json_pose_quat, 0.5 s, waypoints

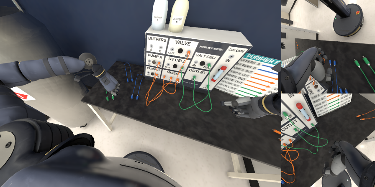R 462 -237 251, 14 66 -74, 49 -70 -52, 21, tips 17 22 107, 17 72 107, 6 43 74, -10 40 66, -22 39 59. L 436 325 162, 53 2 -85, 51 79 34, 21, tips 17 -22 106, 17 -72 107, 6 -44 74, -10 -40 66, -21 -38 59. Base. Head 21 52. Camera 121 27 616, 58 22 -78, 36 -93 0
{"right": {"position": [0.462, -0.237, 0.251], "rotation": [0.325, -0.907, -0.216, -0.157], "gripper": 0.021, "thumb": [0.017, 0.022, 0.107], "index": [0.017, 0.072, 0.107], "middle": [0.006, 0.043, 0.074], "ring": [-0.010, 0.040, 0.066], "little": [-0.022, 0.039, 0.059]}, "left": {"position": [0.436, 0.325, 0.162], "rotation": [0.256, 0.311, 0.910, 0.100], "gripper": 0.021, "thumb": [0.017, -0.022, 0.106], "index": [0.017, -0.072, 0.107], "middle": [0.006, -0.044, 0.074], "ring": [-0.010, -0.040, 0.066], "little": [-0.021, -0.038, 0.059]}, "base": [0.000, 0.000, 0.000], "head": [0.365, 0.899]}

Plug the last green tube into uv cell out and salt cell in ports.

{"right": {"little": [-0.021, 0.039, 0.059]}, "left": {"position": [0.435, 0.390, 0.110], "rotation": [0.027, -0.037, 0.999, -0.001], "ring": [-0.010, -0.040, 0.065], "little": [-0.021, -0.039, 0.059]}}
